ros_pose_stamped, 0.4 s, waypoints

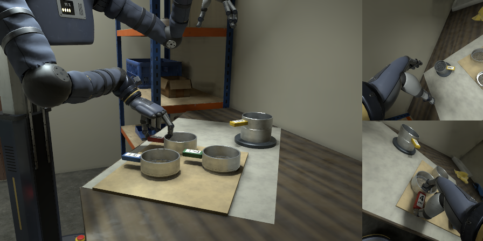R 378 47 45, 12 6 -99, 99 0 12, 55, tips 15 11 124, 24 80 125, 6 80 125, -10 40 60, -21 39 54. L 504 263 397, 0 0 -100, -100 0 0, 96, tips 15 12 123, 21 -106 124, 4 -106 125, -13 -107 122, -28 -104 102. Camera 741 -796 348, -31 91 -26, 95 32 1
right_pose: {position: {x: 0.3777, y: 0.0468, z: 0.0452}, orientation: {x: 0.706, y: 0.705, z: 0.063, w: 0.022}}
right_gripper: {position: 0.0548}
right_thumb: {thumb_x: 0.0151, thumb_y: 0.0106, thumb_z: 0.1245}
right_index: {index_x: 0.0235, index_y: 0.0805, index_z: 0.1251}
right_middle: {middle_x: 0.0062, middle_y: 0.0804, middle_z: 0.1253}
right_ring: {ring_x: -0.0096, ring_y: 0.0401, ring_z: 0.0596}
right_little: {little_x: -0.0208, little_y: 0.0391, little_z: 0.0542}
left_pose: {position: {x: 0.5043, y: 0.2626, z: 0.3970}, orientation: {x: 0.707, y: -0.707, z: 0.000, w: 0.000}}
left_gripper: {position: 0.0960}
left_thumb: {thumb_x: 0.0151, thumb_y: 0.0120, thumb_z: 0.1231}
left_index: {index_x: 0.0211, index_y: -0.1057, index_z: 0.1242}
left_middle: {middle_x: 0.0040, middle_y: -0.1062, middle_z: 0.1253}
left_ring: {ring_x: -0.0125, ring_y: -0.1069, ring_z: 0.1215}
left_little: {little_x: -0.0282, little_y: -0.1044, little_z: 0.1022}

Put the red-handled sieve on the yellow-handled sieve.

right_pose: {position: {x: 0.3779, y: 0.0461, z: 0.0749}, orientation: {x: 0.706, y: 0.705, z: 0.064, w: 0.023}}
right_gripper: {position: 0.0399}
right_thumb: {thumb_x: 0.0161, thumb_y: 0.0360, thumb_z: 0.1205}
right_index: {index_x: 0.0225, index_y: 0.0660, index_z: 0.1236}
right_middle: {middle_x: 0.0062, middle_y: 0.0674, middle_z: 0.1222}
right_ring: {ring_x: -0.0096, ring_y: 0.0411, ring_z: 0.0571}
right_little: {little_x: -0.0208, little_y: 0.0396, little_z: 0.0522}
left_pose: {position: {x: 0.5042, y: 0.2625, z: 0.3970}, orientation: {x: 0.707, y: -0.707, z: 0.000, w: 0.000}}
